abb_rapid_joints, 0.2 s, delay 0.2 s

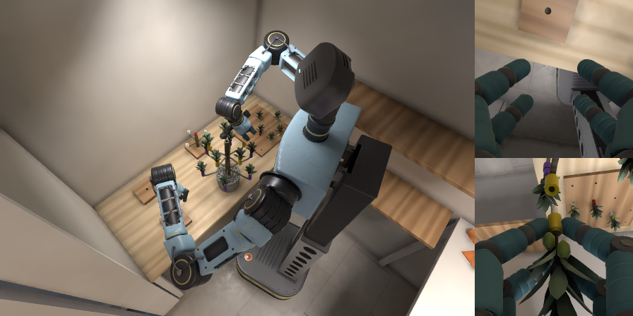R joints 101 27 -105 119 103 -100 112, 320 -124 363, -15 -40 -91, 93 -37 1, 6, tips 19 -10 130, 19 12 130, -19 6 128, -19 -5 128. L joints 31 49 -41 110 57 -100 132, 430 245 244, 0 0 -100, 0 -100 0, 39, tips 19 28 131, 19 -28 131, -19 -28 131, -19 28 131. Torso joints 818. Base. Camera 16 495 1201, 27 -49 -83, -87 -50 1
T_ROB_R: MoveAbsJ [101.5,26.6,-104.5,118.8,103.5,-100.3,111.7], vmax, fine, tool0;
T_ROB_R: g_MoveTo 6.1;
T_ROB_R: Set_thumb [18.6,-9.9,130.0];
T_ROB_R: Set_index [18.6,12.4,130.4];
T_ROB_R: Set_middle [-18.6,5.5,127.7];
T_ROB_R: Set_ring [-18.6,-5.2,127.7];
T_ROB_L: MoveAbsJ [30.9,48.8,-40.6,110.3,56.7,-99.6,132.3], vmax, fine, tool0;
T_ROB_L: g_MoveTo 38.8;
T_ROB_L: Set_thumb [18.6,27.5,131.2];
T_ROB_L: Set_index [18.6,-27.5,130.9];
T_ROB_L: Set_middle [-18.6,-27.5,130.9];
T_ROB_L: Set_ring [-18.6,27.7,131.2];
Set_torso [817.6];
Set_base [0.0,0.0,0.0];

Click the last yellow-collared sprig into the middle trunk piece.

T_ROB_R: MoveAbsJ [98.8,25.6,-106.8,118.4,100.2,-98.1,112.5], vmax, fine, tool0;
T_ROB_R: g_MoveTo 0.0;
T_ROB_R: Set_thumb [18.6,3.8,123.3];
T_ROB_R: Set_index [18.6,-10.7,118.2];
T_ROB_R: Set_middle [-18.6,-10.4,118.8];
T_ROB_R: Set_ring [-18.6,9.8,119.5];
T_ROB_L: g_MoveTo 39.1;
T_ROB_L: Set_thumb [18.6,27.9,131.3];
T_ROB_L: Set_index [18.6,-27.7,131.7];
T_ROB_L: Set_middle [-18.6,-27.7,131.7];
T_ROB_L: Set_ring [-18.6,27.6,131.5];
Set_base [0.2,-0.2,0.0];
